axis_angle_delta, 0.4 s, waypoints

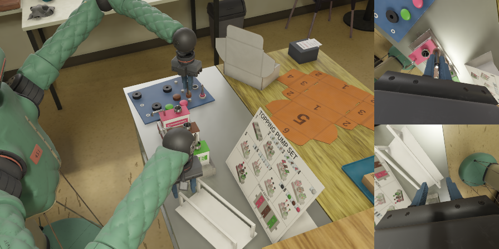R 640 -300 201, 0 0 -100, -99 -17 0, 46. L 732 183 235, 0 0 -100, 79 -61 0, 12. Camera 597 -959 1082, 8 73 -68, 99 -16 -6

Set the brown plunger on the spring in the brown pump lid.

right position: 0.0 0.0 0.0
left position: -2.3 -9.4 -0.5; rotation: -0.99 0.09 -0.13 0.3; gripper: 0.8
